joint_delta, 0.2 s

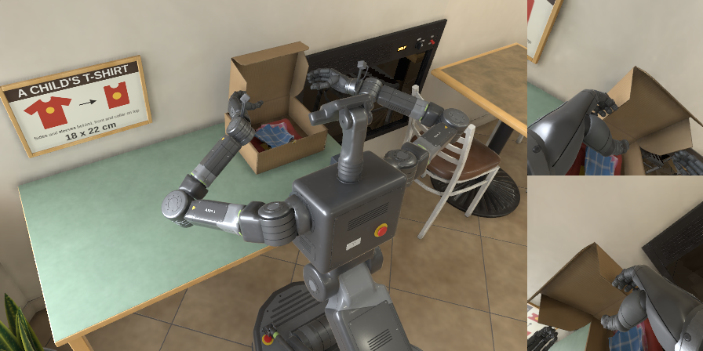R joints 92 80 -75 116 63 -21 112, 563 -254 277, 43 88 -21, 90 -44 0, 61, tips 15 8 124, 21 83 125, 4 86 126, -12 86 121, -28 88 109. L joints 74 35 -51 119 26 -59 129, 569 8 276, 38 -90 -21, -92 -39 0, 61, tips 15 -8 124, 22 -83 125, 4 -85 125, -13 -86 122, -28 -88 109. Torso joints 190. Base. Camera -514 648 1157, 59 -39 -71, -51 -86 4

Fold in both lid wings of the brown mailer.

R491521491515528525469501t500500500i500501500m500500500r500500500l500500500 L482515502523502511498501t500500500i499499501m500500500 B500500500
